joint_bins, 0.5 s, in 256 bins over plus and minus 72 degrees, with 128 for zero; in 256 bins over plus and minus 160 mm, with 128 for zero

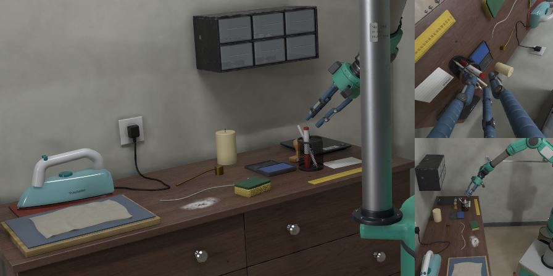R joints -16 45 5 83 -115 -44 101, 871 438 170, 13 69 -71, -76 53 38, 34. Torso joints 164. Camera -1256 156 631, 93 28 -23, 27 -96 -7

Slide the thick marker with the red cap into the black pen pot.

130 119 123 130 108 122 147 167 128
